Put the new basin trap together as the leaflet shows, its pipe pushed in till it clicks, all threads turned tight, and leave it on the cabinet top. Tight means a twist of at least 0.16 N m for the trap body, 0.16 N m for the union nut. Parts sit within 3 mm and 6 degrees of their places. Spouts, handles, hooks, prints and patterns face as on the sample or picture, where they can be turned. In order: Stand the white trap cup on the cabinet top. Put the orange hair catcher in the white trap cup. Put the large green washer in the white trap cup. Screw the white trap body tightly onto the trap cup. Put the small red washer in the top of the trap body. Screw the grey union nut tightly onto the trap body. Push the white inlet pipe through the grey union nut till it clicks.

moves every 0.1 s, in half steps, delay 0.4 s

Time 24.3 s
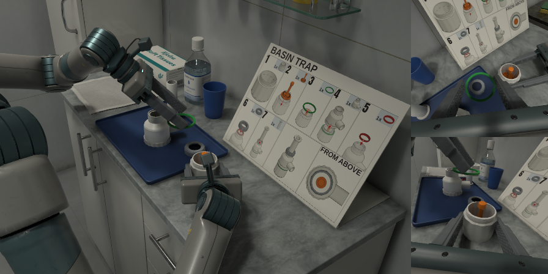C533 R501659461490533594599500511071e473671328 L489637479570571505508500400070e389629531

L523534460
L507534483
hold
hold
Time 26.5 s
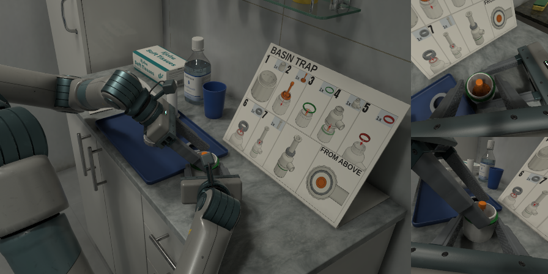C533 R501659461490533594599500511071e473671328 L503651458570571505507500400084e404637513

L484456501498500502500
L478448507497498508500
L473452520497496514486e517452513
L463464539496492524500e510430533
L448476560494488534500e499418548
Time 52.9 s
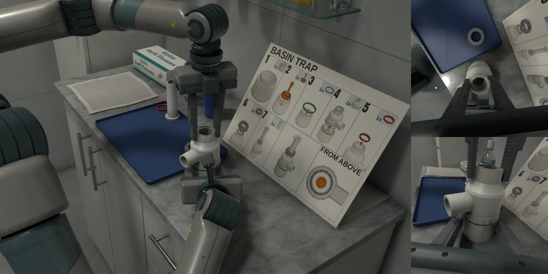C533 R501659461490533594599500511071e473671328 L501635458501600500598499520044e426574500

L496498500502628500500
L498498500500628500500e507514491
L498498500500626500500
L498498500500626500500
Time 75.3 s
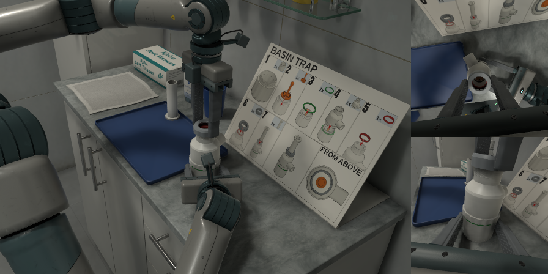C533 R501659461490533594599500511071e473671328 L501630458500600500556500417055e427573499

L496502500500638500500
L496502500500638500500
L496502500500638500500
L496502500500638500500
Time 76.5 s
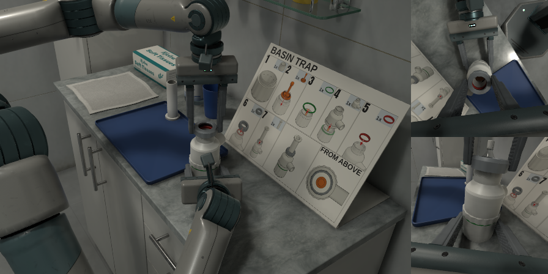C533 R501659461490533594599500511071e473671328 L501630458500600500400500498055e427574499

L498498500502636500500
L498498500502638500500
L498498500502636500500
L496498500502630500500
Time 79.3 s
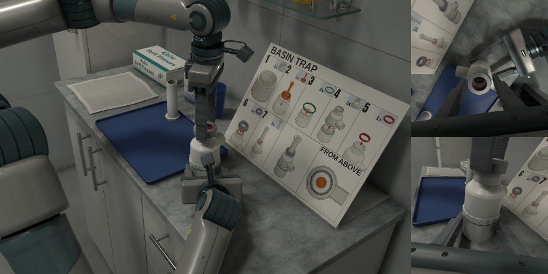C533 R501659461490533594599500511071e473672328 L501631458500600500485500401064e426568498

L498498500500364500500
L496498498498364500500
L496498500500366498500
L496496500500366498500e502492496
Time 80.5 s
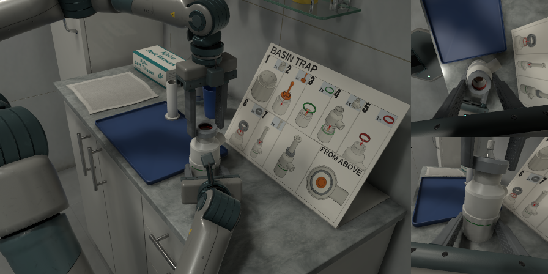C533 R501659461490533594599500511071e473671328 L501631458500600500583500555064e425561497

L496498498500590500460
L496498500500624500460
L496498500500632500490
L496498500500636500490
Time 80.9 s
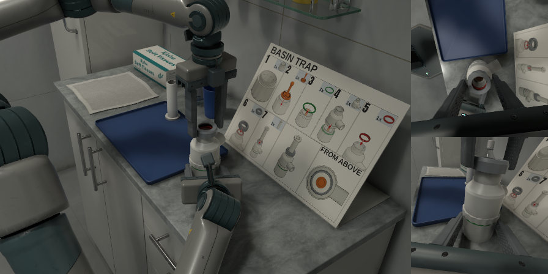C533 R501659461490533594599500511071e473671328 L501630458500600500582499557064e425561497

L496498500500636500490
L496498500500636500500
L496498500500636500500
L496498500500636500500
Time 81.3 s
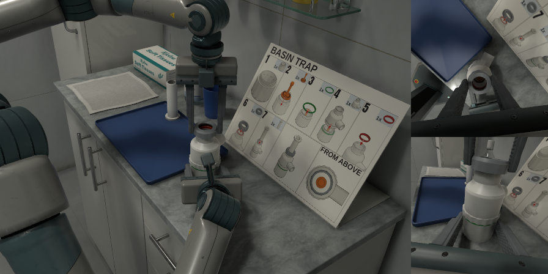C533 R501659461490533594599500511071e473671328 L501631458500600500599500490054e425563498

L498498500500636500500
L498498500500634500500
L498498500502634500500
L496498500502636498500
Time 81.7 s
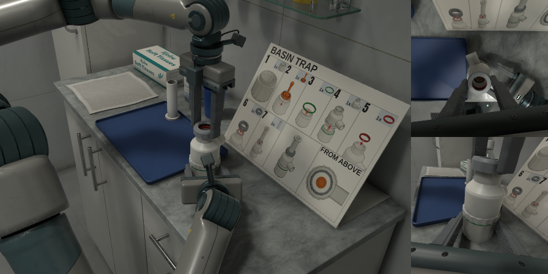C533 R501659461490533594599500511071e473671328 L501631458500600500561499420054e426566499

L496498500500636498500
L496498500500636500500
L498498500500636500500
L498498500502636500500
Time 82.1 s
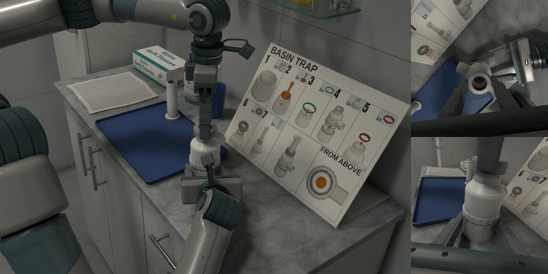C533 R501659461490533594599500511071e473671328 L501631458500600499484499401054e426569499

L498498500502636498500
L496498500500634498500
L496498500500634500500
L496498500500636500500
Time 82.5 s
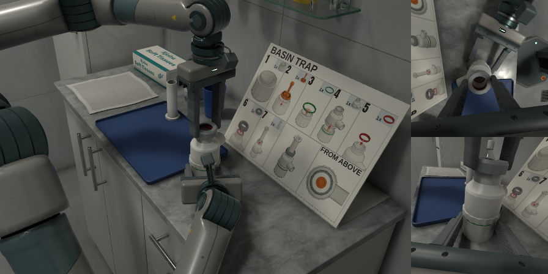C533 R501659461490533594599500511071e473671328 L501631458499600499417499444054e426570499

L498500498500636500500
L498498498500636500500
L498498498500636498500
L496498500500636498500
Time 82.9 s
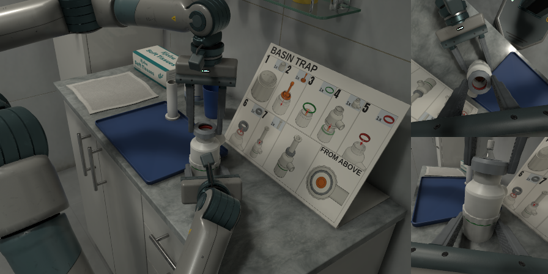C533 R501659461490533594599500510071e473671328 L501631458500600500402500521054e427572499

L496498500500636498500
L498498500500636500500
L498500500500628500500
L498498498500590500500
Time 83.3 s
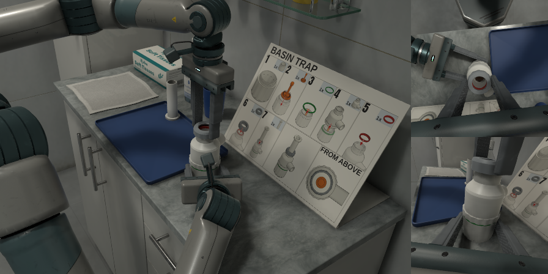C533 R501659461490533594599500511071e473671328 L501631458500600500448500586054e427573498

L496498500500540500510
L496498500500470500500
L496498500500414500500
L496498498500380498500
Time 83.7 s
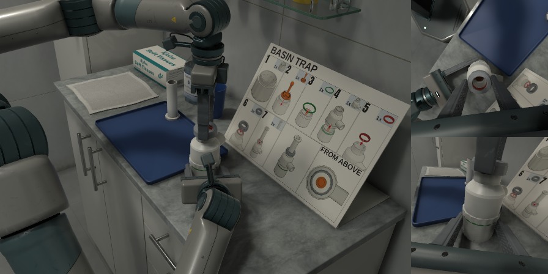C533 R501659461490533594599500511071e473671328 L501631458500600500524500597054e427574499

L498498498500368498500
L498498500500366498500
L498498500498364500500
L496498500498364500500e504502496
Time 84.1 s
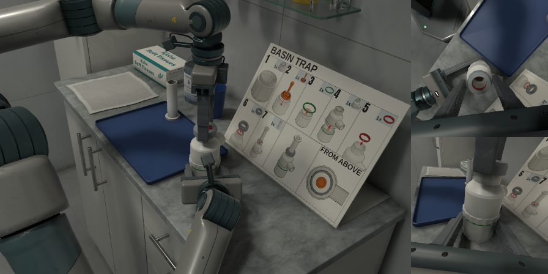C533 R501659461490533594599500511071e473671328 L501631458500600500505500600064e427573499

L496498498498364500500
L496498498500364500500
L496496498500364500500
L496496500500364500500
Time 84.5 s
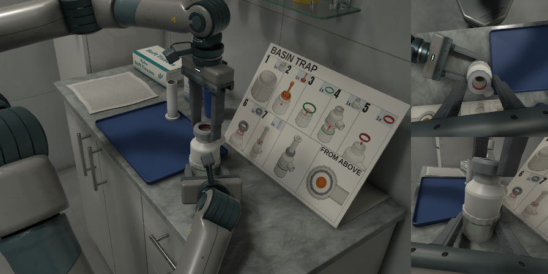C533 R501659461490533594599500511071e473671328 L501631458500600500431500573064e427572499

L496498500500366500500
L496498500500366500500
L498498498500366500500
L498498500500364498500
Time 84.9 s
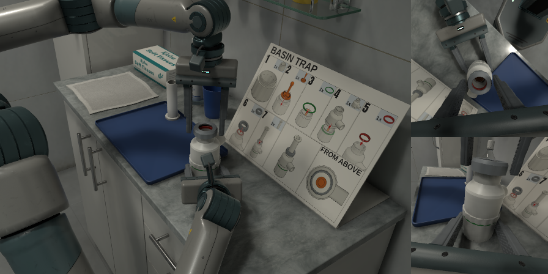C533 R501659461490533594599500511071e473671328 L501631458500600500400500500064e427572499

L498498500500364498500
L496498500500364500500
L496498498500364500500
L498498498500364500500
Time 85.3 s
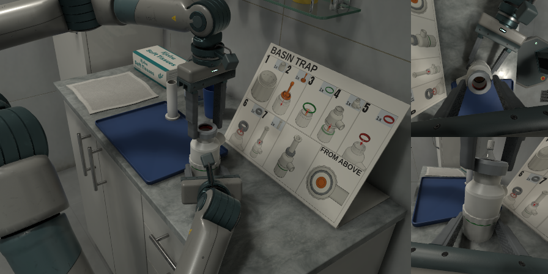C533 R501659461490533594599500511071e473671328 L501631458499600500431499428064e426570498

L498498500500366500500e504498494
L496498500500366500500
L496498500500364500500
L496496500500364498500
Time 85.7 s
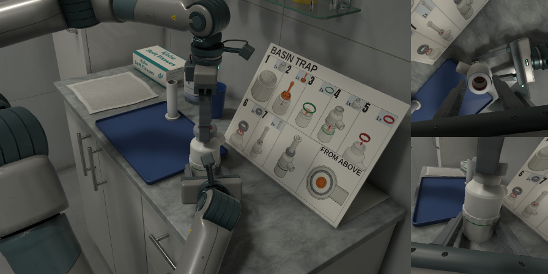C533 R501659461490533594599500511071e473671328 L501631458500600500506500400064e426568498

L498496500500364498500
L498498500500366500500
L496498500500364500500
L496498500500364500500
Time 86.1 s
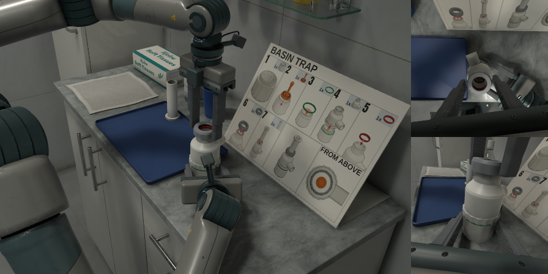C533 R501659461490533594599500511071e473671328 L501631458500600500576500435064e426567498

L496498498500372500500
L498498500500410500500
L498498500500454500500
hold
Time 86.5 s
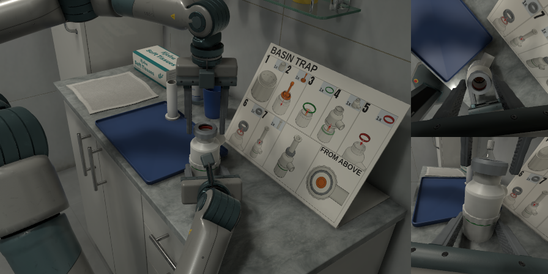C533 R501659461490533594599500511071e473671328 L501631458500600500599500511064e425564498

hold
hold
L496498498500546500460
L496498498500590500460
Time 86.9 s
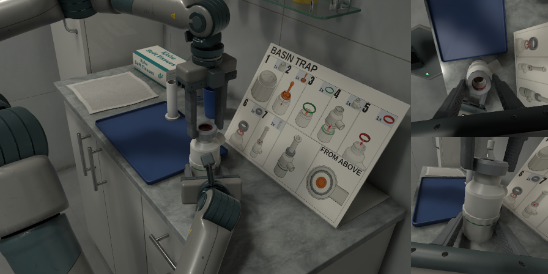C533 R501659461490533594599500511071e473671328 L501631458500600500582500557064e425562497

L496498500500624500460
L496498500500632500490
L496498500500634500490
L496498500500636500490
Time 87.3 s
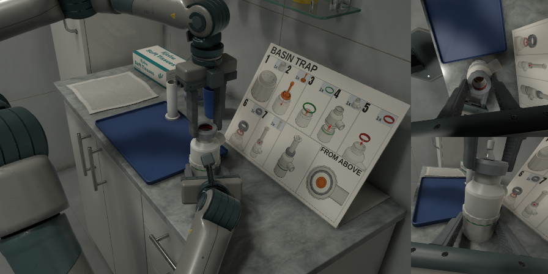C533 R501659461490533594599500511071e473671328 L501631458500600500589500546054e425562497

L496498500500636500500
L496498500500636500500
L496498500500636500500
L498498500500636500500
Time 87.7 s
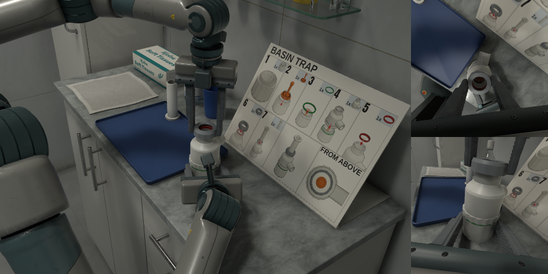C533 R501659461490533594599500511071e473672328 L501631458500600500595500470054e425565498

L498498500500636500500
L496498500500634500500
L496498498502634500500
L496498500502636500500
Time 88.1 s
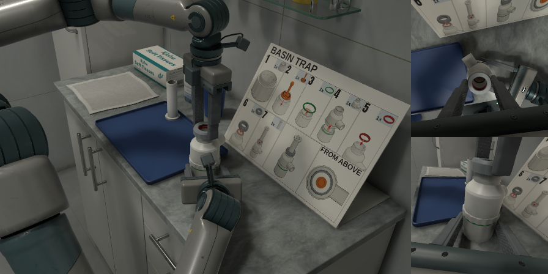C533 R501659461490533594599500511071e473672328 L501631458500600500543499410054e426567499

L496498500500636500500
L498498500500636500500
L498498500500636500500
L498498500502636500500
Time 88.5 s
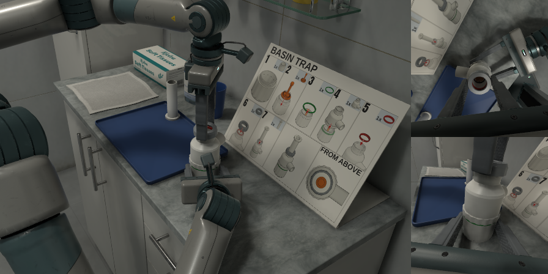C533 R501659461490533594599500511071e473672328 L501631458500600500465500406054e426569499

L496498500500636498500
L496498500500636498500
L496498500500636498500
L498498500502636500500
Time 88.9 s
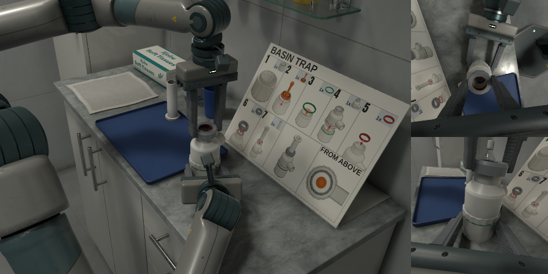C533 R501659461490533594599500511071e473672328 L501631458499600500408499462054e427571499

L498498500502634500500
L498498498500634500500
L496498500500636498500
L496498500500636498500
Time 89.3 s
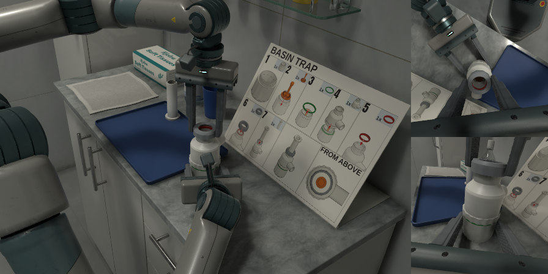C533 R501659461490533594599500510071e473671328 L501631458500600500409500541054e427572499

L496498500500636500500
L498498498500628500500
L498498498500590500500
L498498498500540500510
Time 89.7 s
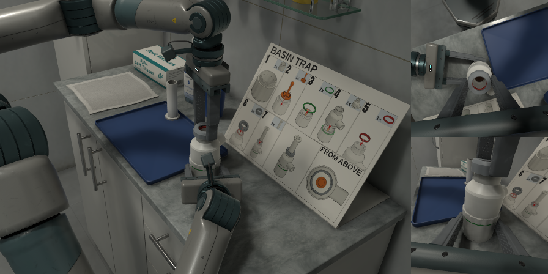C533 R501659461490533594599500510071e473672328 L501632458500600500467500594054e427573499

L496498500500470498500
L496498500500414498500
L496498500500380500500
L498498500498368500500
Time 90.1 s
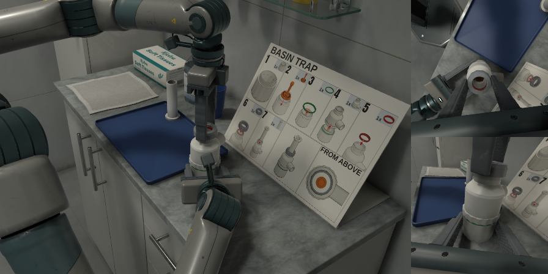C533 R501659461490533594599500511071e473671328 L501632458500600500533500595054e427574499

L498498498498366500500e502504496
L496498500500364500500
L496498500500364500500
L496498500500364500500
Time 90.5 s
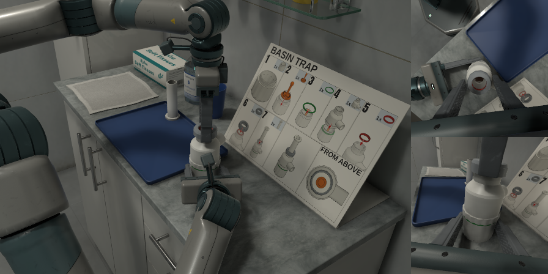C533 R501659461490533594599500511071e473672328 L501632458500600501485499599064e427574499

L498496498500366498500
L496496498500366500500
L496498498500364500500
L496498500500364500500
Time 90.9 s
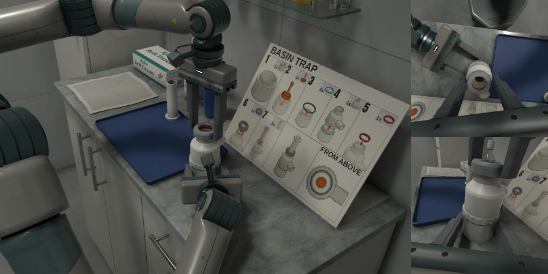C533 R501659461490533594599500511071e473672328 L501632458500600500418499557064e427573499

L498498500500364498500
L498498500500366498500
L496498498500364500500
L496498500500364500500
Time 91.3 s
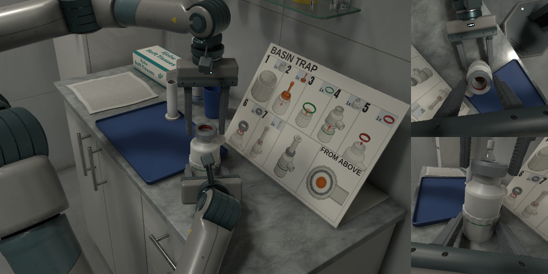C533 R501659461490533594599500511071e473672328 L501632458499600500402499480064e427572499

L496498500500364500500
L498498500500366498500
L498496498500366498500e500498498
L498498500500364498500
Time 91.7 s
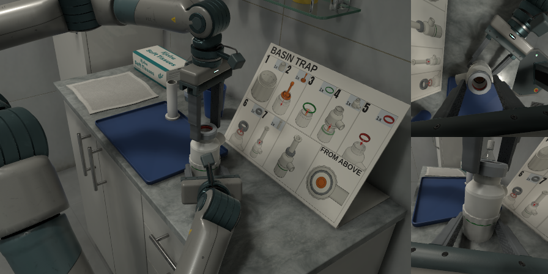C533 R501659461490533594599500511071e473672328 L501632458500600500447500415064e426570499

L496498500498364500500
L496498500498364500500
L496498500500364500500
L496498498500364500500
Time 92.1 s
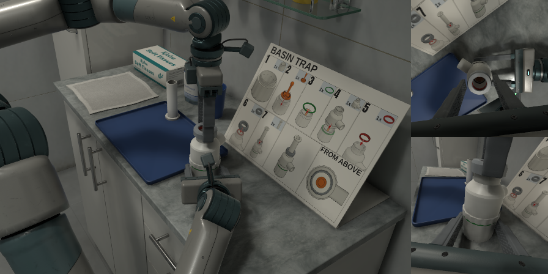C533 R501659461490533594599500511071e473672328 L501632458500600500525500403064e426568499

L498496498500366500500
L498498500500366500500
L498498500500366500500
L496498500500372500500
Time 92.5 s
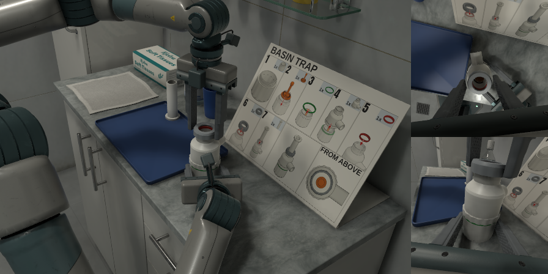C533 R501659461490533594599500511071e473672328 L501632458500600500588500452064e426567499

L496496500500410500500
L496496500500452500500
hold
hold
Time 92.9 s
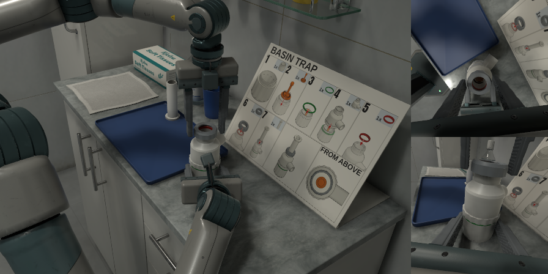C533 R501659461490533594599500511071e473672328 L501632458500600500595500530064e425564498

hold
L496498498500500500496
hold
L496498498500500500496
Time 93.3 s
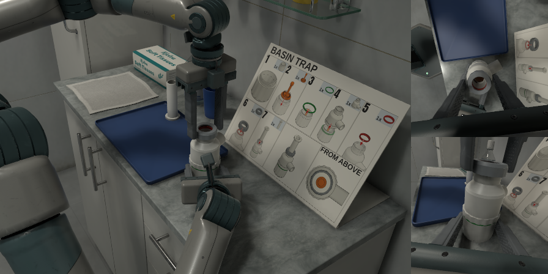C533 R501659461490533594599500511071e473672328 L501632458500600500582500558064e425562497

L498498500
L498498500500502500496
hold
L496498500500508498500
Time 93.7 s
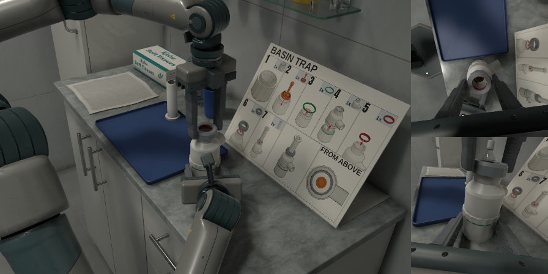C533 R501659461490533594599500511071e473672328 L501632458500600500582500558057e425562497

L496498500500540498500
L496498500500580500496
L498498500500610500500
L498498500500620500500
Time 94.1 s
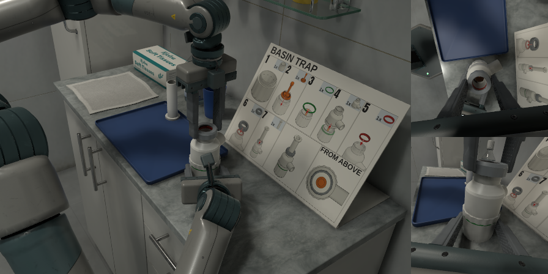C533 R501659461490533594599500511071e473672328 L501632458500600500582500557055e425562497

L498498500500622500500
L496498500500624498500
L496498500500624498500
L496498500500624498500
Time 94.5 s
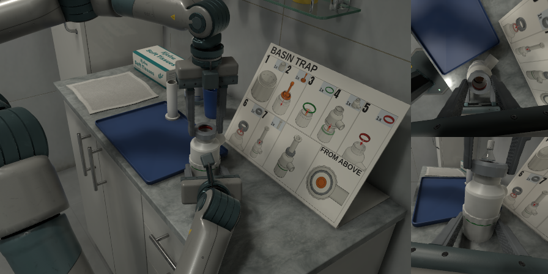C533 R501659461490533594599500511071e473672328 L501632458500600500599500514055e425564498

L498498500500624500500
L498498500500624500500
L498498500500624500500
L496498500500624498500
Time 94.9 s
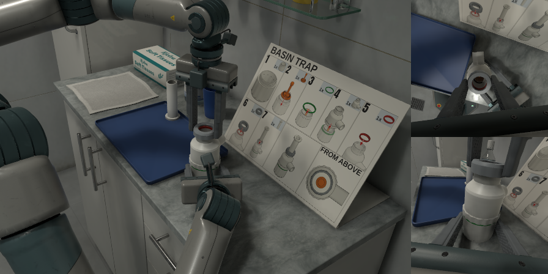C533 R501659461490533594599500511071e473672328 L501632458500600500582500443055e426566499

L496498500500624498500
L496498500500624500500
L498498500500624500500
L498498498500624500500
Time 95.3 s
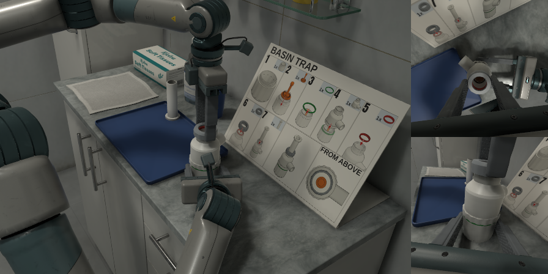C533 R501659461490533594599500511071e473672328 L501632458500600500522500403055e426569499

L496498498500624500500
L496498500500624500500
L496498500500624500500
L496498500500622500500
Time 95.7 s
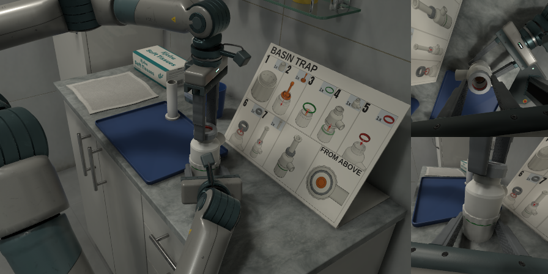C533 R501659461490533594599500511071e473672328 L501632458500600499451499413055e426570499

L496498500500620500500
L496498500500614500500
L496498500502606500500
L496498498500594500500
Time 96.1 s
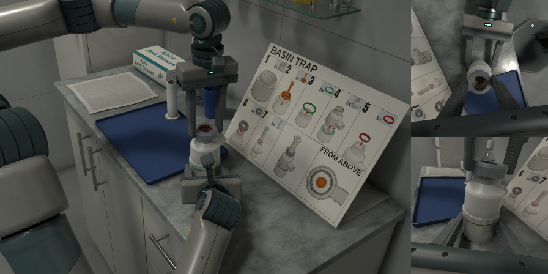C533 R501659461490533594599500510071e473672328 L501632458500600500405500469055e427572499

L496498498500582500500
L496498498500566500500
L496498498500546500500
hold
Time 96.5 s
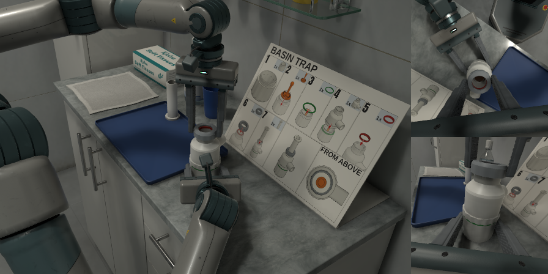C533 R501659461492532594600500509071e472672328 L501632458500600500405500532056e427573499

hold
hold
hold
L496498500500502500510
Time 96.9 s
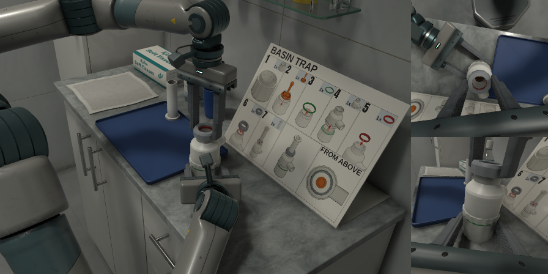C533 R501659461491533594600500509071e472672328 L501632458500600500423500563056e427573499

L496498500500502500509
hold
hold
L496498498500482500500
L496498498500450500500
